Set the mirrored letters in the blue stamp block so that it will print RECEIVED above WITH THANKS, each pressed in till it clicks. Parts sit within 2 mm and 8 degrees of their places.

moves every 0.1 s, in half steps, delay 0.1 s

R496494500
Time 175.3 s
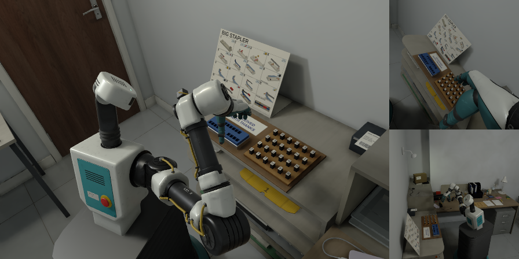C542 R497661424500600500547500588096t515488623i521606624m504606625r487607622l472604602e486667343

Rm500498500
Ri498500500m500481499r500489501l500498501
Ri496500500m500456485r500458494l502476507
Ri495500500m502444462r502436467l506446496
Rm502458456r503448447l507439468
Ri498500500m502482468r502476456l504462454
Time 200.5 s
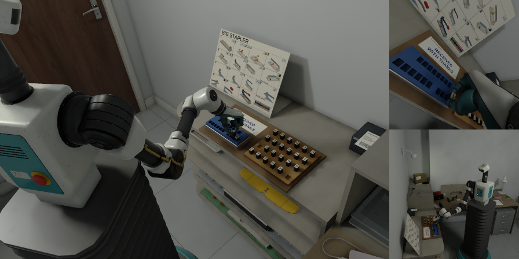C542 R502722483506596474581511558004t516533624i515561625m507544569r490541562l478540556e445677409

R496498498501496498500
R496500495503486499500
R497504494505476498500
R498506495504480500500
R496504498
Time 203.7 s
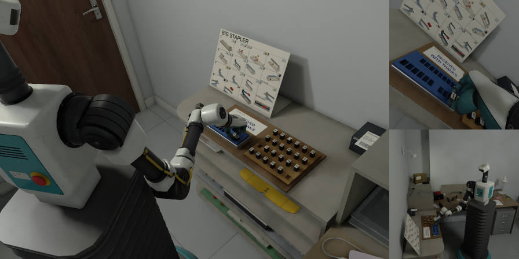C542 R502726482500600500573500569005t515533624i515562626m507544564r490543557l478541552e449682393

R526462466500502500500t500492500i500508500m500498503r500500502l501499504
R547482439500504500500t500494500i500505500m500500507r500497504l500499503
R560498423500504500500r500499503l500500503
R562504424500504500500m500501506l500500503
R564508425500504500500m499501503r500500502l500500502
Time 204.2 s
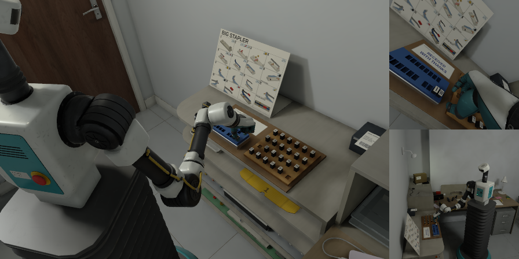C542 R511720471500600501574500567017t515524624i516569625m507543570r490541561l478540555e459681382

R555512434500504500500l500500502
R537520454500504500500m500500502r500500502l500500501
R516524477500506500500r500500502
R506516492498506499500i499500500r500500502
R501508498r500500502l501499501
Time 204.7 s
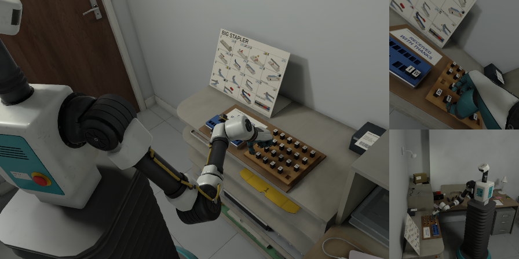C542 R523724457500600501577500564017t515524624i516569625m506543574r490541564l478540558e470676368

hold
R497498501r500499501
Rl500499501
hold
R498502499t500504500i500495500
R497514501
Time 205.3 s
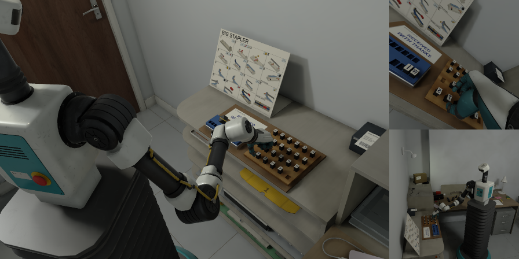C542 R523726457500600500578500563017t515524624i515569625m507543574r490540566l479539560e469676368

R497524501t500504500i500495500
R499518502t500504500i501495500
R500508500i501495500
R500502500t500504500i501495500
R497500501i500495500
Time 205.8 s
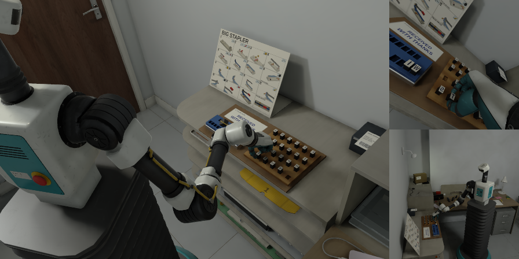C542 R523730457500600500578500563008t515530624i516562625m507543574r490540566l478539560e467677369

Rt500504500i499500500
Rt500502500i500497499
Rt500506498i501492497m500500498r500501498l501501498
Rt501507498i502490497m500500497r500500497
Rt501508497i502490497m500500497r500500497l501501497
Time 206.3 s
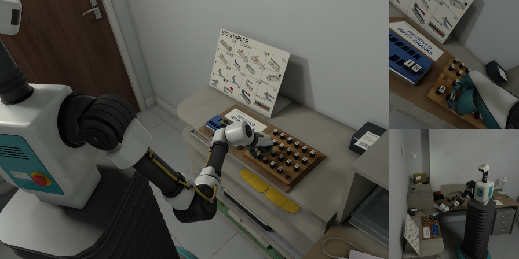C542 R523730457500600500578500563005t515532624i516560625m507543574r490540566l479539559e467677370

Rm500500497r500500497l501500497
Rm500500497r500500497
Rm500500497r500500497l500500498
hold
Rm500500497r500500497l500500498
hold
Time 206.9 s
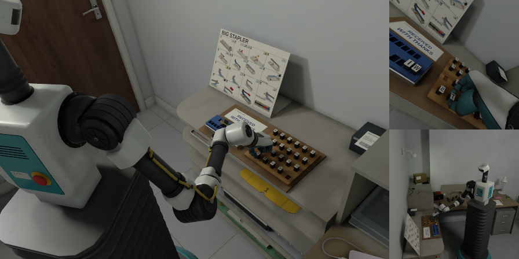C542 R523731457500600500578500563004t515532624i516559625m507544568r490540560l479540555e467677370

Rt501507499i501492498m500500497r500501497l500501498
R497486501t500506499i500493498m500500497
R497472501t500505499i500494498m500501498r499502500
R503472513t500504499i500495499m500501500
R508482529i501496499m500500502r499501502l500500501
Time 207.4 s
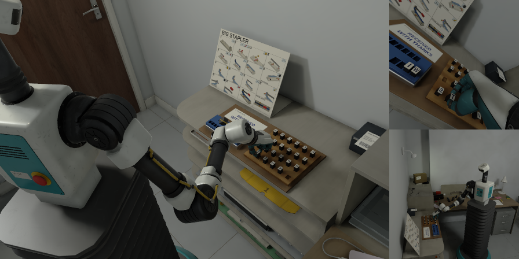C542 R523728457500600500578500563005t515532624i516559625m507544564r490541557l479541552e468677369

R504488545m500499503r500500502l500500502
R498492555t501503499
R487488565i500496499m500500502r500500502l501499502
R473480569m500500502
R460474569495502497500i500497499
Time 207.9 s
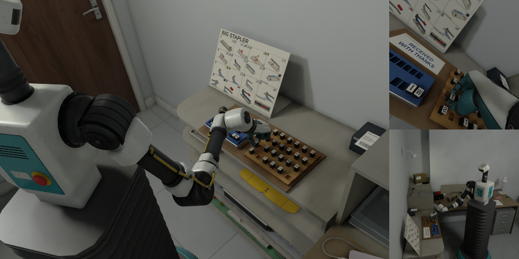C542 R523725470500600500578500563005t516531624i516559626m507544568r490542560l479540555e466678382

R450470571488502496500t500503500r500499501l500500501
R441476571485502494500
R437488564483502494500m499500501
R434496549480504494500
R437498530480504494500
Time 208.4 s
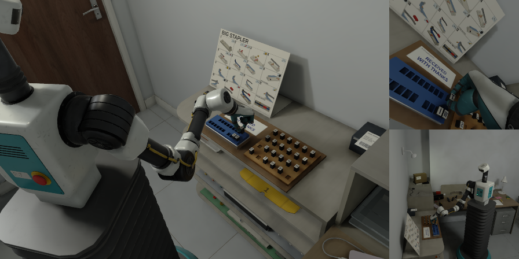C542 R510720488503599488579505561005t515531625i516559626m506544569r490541562l478540556e453677405

R447502506482502495500
R458504485484502496500
R475504478488502496500
R488502485
hold
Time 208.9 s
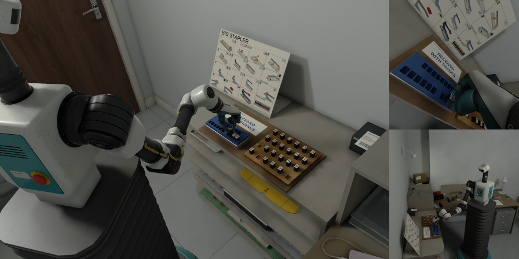C542 R499722487507596474581510558005t515531625i516559626m506544570r490541562l478540556e443676413

R497498496
hold
hold
R498496499
hold
hold
R499494497
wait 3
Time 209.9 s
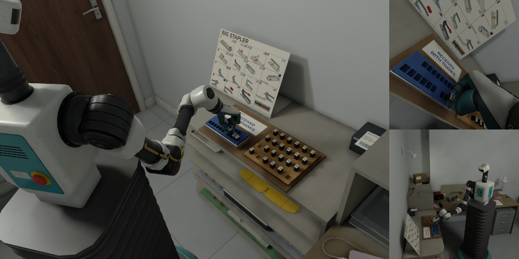C542 R499722487506596474581510558005t515531625i516559626m506544570r490541562l478540556e443676412

R498500499497500501500
R499504497496500503500
R500504500
R499502502
R499500506
R498498508
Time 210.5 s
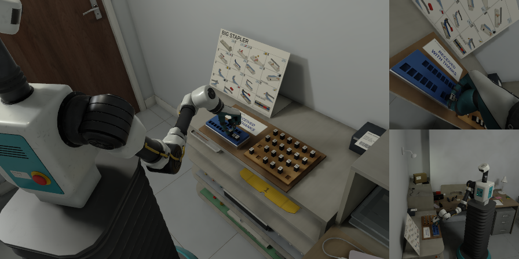C542 R500723487505596473580512558005t515531625i516559626m506544570r490541562l478540556e443676413

R499496506502500501500
R499498502506500501500
R499500493517500502500
R499500484529500506500
R502502479535500507500
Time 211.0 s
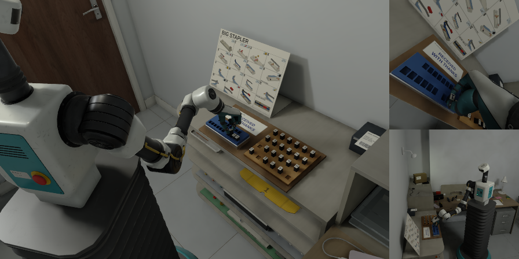C542 R500724488504597478580510559005t515531625i516559626m506544570r490541562l478540556e444676412

R501500480535500507500
R497500487522500505500
hold
hold
R497498501
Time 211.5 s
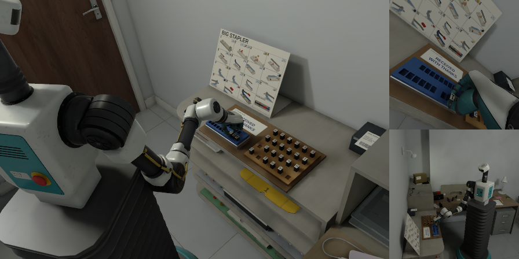C542 R500724485500600500580500560005t515531625i516559626m506544570r490541562l478540556e445681398

hold
R498498499t500508497i501493498
R498500499t501513496i502489496m500500498r500501499l501500499
R498508499t501515495i503486495m500500497r500501497l501501498
R496518498
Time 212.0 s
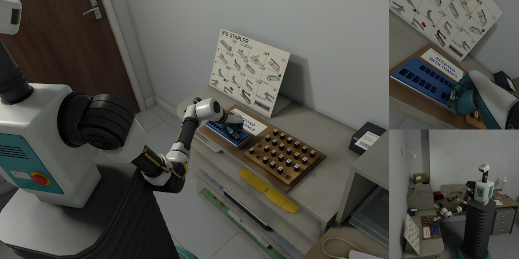C542 R500725486500600500580500560004t515532624i516559626m506544569r490541562l478540556e445681399

R496520498i502486495m500500497r500501497l500501498
Rm500500497r500501497l500500498
Rl500500498
R497514496t502514496m500501498r500501498l500501498
hold
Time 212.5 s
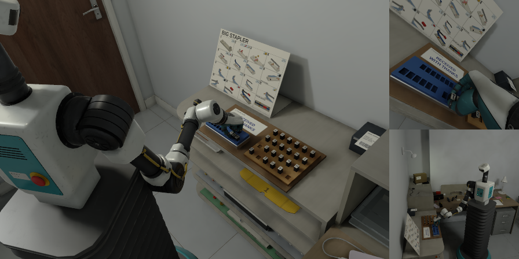C542 R500726486500600501580499560003t514533624i516558625m506544565r490542557l479541552e445681399

R497508496t501507498i501493498
R498496499t500501500i500500501m500499501r500499501l500499501
R498478499t500498500i500502500l500499501
R501458498t500496500i500504499
R523452487t500492500i499509499m500500502r500499502l500500502
